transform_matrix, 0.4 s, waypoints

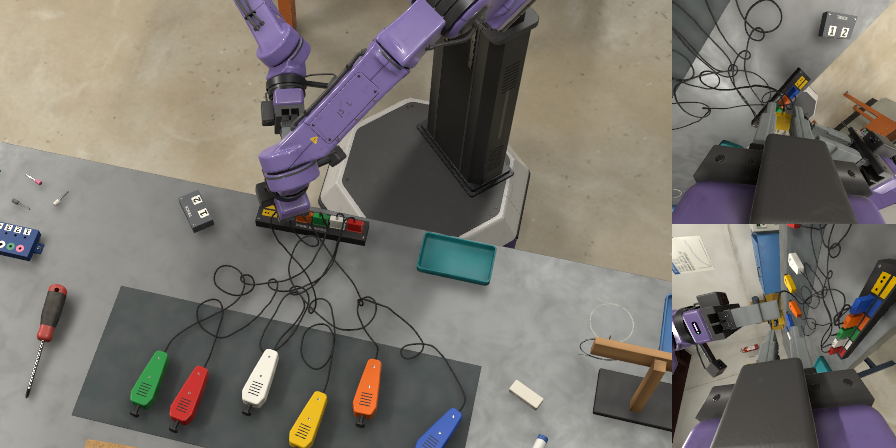R 481 260 163, 42 86 -28, -5 -29 -96, 20. L 532 317 159, -3 -25 -97, -19 -95 25, 24. Camera 907 1185 1755, -24 -43 -87, -86 51 -2
right matrix: 0.906 -0.055 0.419 0.481 -0.417 -0.287 0.863 0.260 0.073 -0.956 -0.283 0.163; gripper: 0.020
left matrix: 0.982 -0.187 -0.025 0.532 -0.187 -0.950 -0.249 0.317 0.022 0.249 -0.968 0.159; gripper: 0.024

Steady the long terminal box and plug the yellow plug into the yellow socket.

right matrix: 0.906 -0.051 0.420 0.497 -0.417 -0.281 0.865 0.293 0.074 -0.958 -0.276 0.153
left matrix: 0.931 -0.360 -0.059 0.535 -0.361 -0.887 -0.289 0.300 0.052 0.290 -0.956 0.159; gripper: 0.000
